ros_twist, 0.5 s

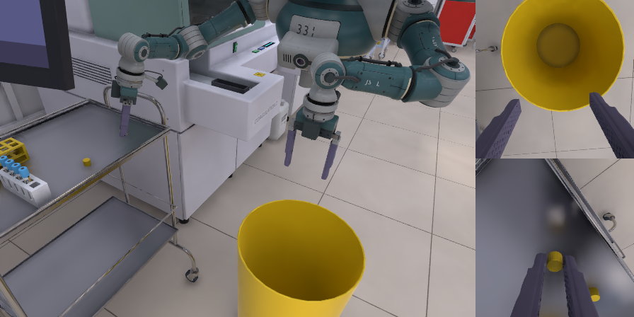R 428 -398 799, 18 -18 -97, 69 72 0, 20. L 342 102 822, 0 0 -100, 0 100 0, 80. Camera 937 233 1250, -72 -38 -58, -49 87 5

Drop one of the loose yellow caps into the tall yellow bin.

right_twist: {linear: {x: -0.002, y: 0.001, z: 0.036}, angular: {x: 0.00, y: 0.00, z: 0.00}}
right_gripper: {position: 0.000}
left_twist: {linear: {x: 0.000, y: 0.000, z: 0.000}, angular: {x: 0.00, y: 0.00, z: 0.00}}
left_gripper: {position: 0.080}
